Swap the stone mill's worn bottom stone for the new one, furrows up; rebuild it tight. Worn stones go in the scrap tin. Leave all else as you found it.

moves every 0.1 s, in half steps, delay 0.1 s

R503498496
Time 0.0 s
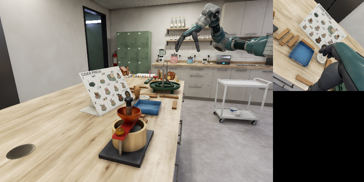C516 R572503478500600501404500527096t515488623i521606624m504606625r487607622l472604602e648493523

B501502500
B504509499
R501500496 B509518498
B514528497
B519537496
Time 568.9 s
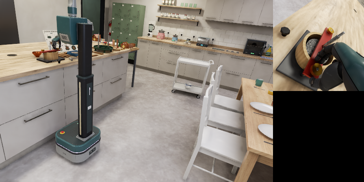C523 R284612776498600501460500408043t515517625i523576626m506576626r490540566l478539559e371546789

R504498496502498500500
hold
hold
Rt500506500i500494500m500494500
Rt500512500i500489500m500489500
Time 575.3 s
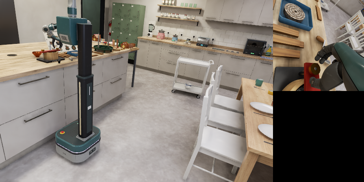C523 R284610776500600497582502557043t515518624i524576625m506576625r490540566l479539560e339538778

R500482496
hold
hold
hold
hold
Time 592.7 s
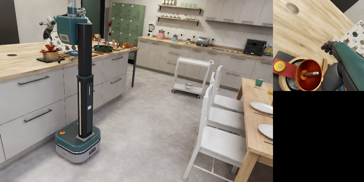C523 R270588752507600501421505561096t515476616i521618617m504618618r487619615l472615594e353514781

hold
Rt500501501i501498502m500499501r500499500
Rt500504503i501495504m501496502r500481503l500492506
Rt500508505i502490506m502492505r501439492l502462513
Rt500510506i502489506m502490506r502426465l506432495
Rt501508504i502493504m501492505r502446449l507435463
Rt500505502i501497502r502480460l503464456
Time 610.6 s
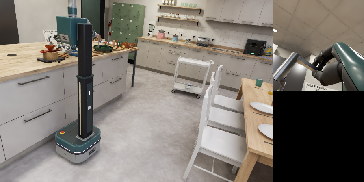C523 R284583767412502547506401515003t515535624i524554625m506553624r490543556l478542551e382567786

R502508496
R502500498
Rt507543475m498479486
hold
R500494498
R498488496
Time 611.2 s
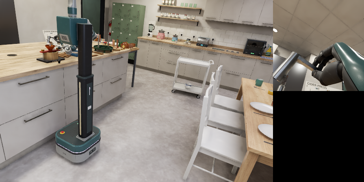C523 R284585767412502547506401515003t516535624i524555625m506553624r490543556l478542551e381568785

R496480496
R496472496
R498468496
R500470496
R502476496e502486504
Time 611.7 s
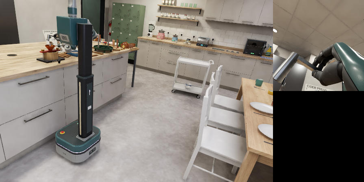C523 R283580767412502547505401515003t515535624i524554625m506553624r490543556l478542551e382566786

R502486496500500502500
hold
hold
hold
R502494496506500496500
R504492496512498493500
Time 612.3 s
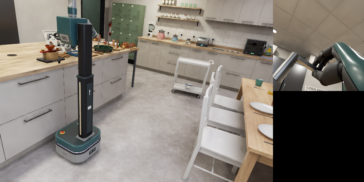C523 R283577767412502547506401515003t515535624i524554625m506553624r490543556l478542551e382564787

R506488496516496491500t506543475m499480487
R506488496516496491500
R504488496516496491500
R504488496516496491500
R504490496516496491500
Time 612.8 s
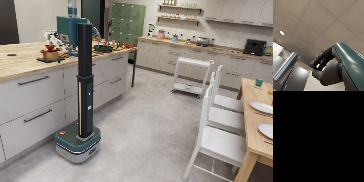C523 R284575767411503545498400501003t515535624i524554625m505553624r490543556l478542551e388560788

R504494496514498493500
R502500496510498494500
R500506496
hold
hold
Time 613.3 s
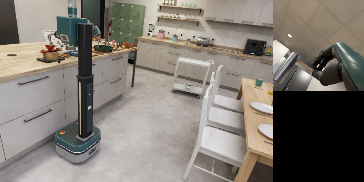C523 R285575767410503544492401492003t515535624i524554625m505553624r490543556l478542551e390558788

hold
R502500496
R502502498
R502504498
R500504496
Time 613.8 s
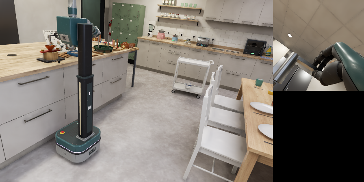C523 R285576767410503544493401493003t515535624i524554625m505553624r490543556l478542551e390558788

R500504496
R500504496
R502504496
R502504496
hold
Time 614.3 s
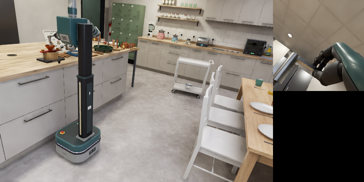C523 R285578767410503544493401492003t515535624i524554625m505553624r490543556l478542551e389559788

hold
hold
R500502496
R500506496
R500510496i495482491m499481488
R500510498e492500500
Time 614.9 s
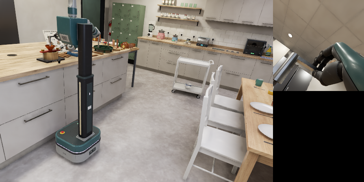C523 R285579767410503544493401493003t515535624i524554625m505553624r490543556l478542551e389560788

R502510498
R502510496i493485493m498480487
R500514494
R500510496
R502508498
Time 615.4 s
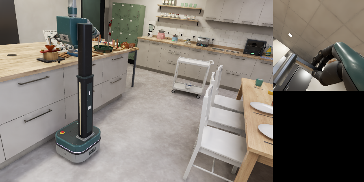C523 R285583767410503544493401493003t516535624i528553625m506553624r490543556l478542551e387561787

R502508498
hold
hold
hold
R502506496t506544474i492484492
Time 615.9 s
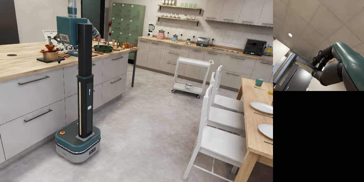C523 R284584767410503544493401493003t516535624i528553625m506553624r490543556l478542551e387562787

R502516496
R502524496
R502524498
R502524496
R500526496
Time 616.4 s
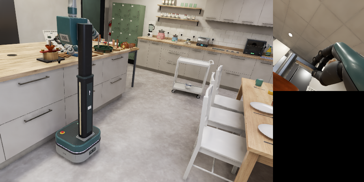C523 R285589767410503544493401493003t516535624i528553624m506553624r490543556l478542551e385564786

R500526496i491483491m499481488
R500524496
R500522496e488508497
R502518496i494481490m499481488
R500516496
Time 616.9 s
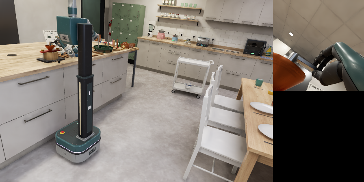C523 R285596767410503544493401493003t515535624i524554625m505553624r490543556l478542551e383568785

R502514496
R500508496
hold
hold
hold
Rt503524490i496490496m499490495
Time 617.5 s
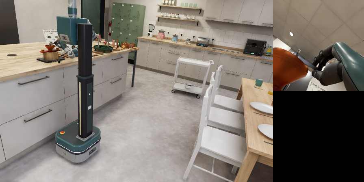C523 R285598767410503544493401493003t516535624i526554625m506553624r490543556l478542551e382569785

Rt500499500i500499500m500499500
Ri500501500m500501500
Rt500499500i501502500m500502500
Rt500500499i500503500m500503500
Rt501500499i501503500m500503500
